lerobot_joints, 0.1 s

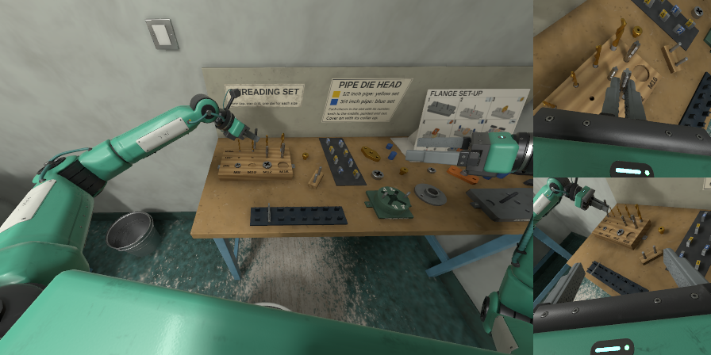R joints 30 40 14 128 -88 90 4, 492 -269 1170, 49 77 -41, 77 -60 -22, 110. L joints 69 46 -63 99 -93 57 0, 685 144 1022, 38 -62 -69, -76 -64 16, 8. Torso joints 622. Base. Head 9 47. Camera 133 12 1413, 67 11 -73, 16 -99 0
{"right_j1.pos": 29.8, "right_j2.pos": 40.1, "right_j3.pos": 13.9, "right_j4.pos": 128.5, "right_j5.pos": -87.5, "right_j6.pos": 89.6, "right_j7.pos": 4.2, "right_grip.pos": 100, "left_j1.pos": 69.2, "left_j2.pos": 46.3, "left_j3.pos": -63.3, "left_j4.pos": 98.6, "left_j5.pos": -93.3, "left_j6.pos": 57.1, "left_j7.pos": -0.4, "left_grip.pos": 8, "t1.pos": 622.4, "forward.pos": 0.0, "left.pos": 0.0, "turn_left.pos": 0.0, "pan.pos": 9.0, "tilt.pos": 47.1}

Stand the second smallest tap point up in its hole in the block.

{"right_j1.pos": 29.8, "right_j2.pos": 40.1, "right_j3.pos": 13.9, "right_j4.pos": 128.4, "right_j5.pos": -87.5, "right_j6.pos": 89.6, "right_j7.pos": 4.2, "right_grip.pos": 100, "left_j1.pos": 60.2, "left_j2.pos": 47.7, "left_j3.pos": -59.2, "left_j4.pos": 94.4, "left_j5.pos": -86.5, "left_j6.pos": 45.9, "left_j7.pos": -24.1, "left_grip.pos": 0, "t1.pos": 622.3, "forward.pos": 0.2, "left.pos": 0.0, "turn_left.pos": 0.0, "pan.pos": 9.0, "tilt.pos": 47.0}
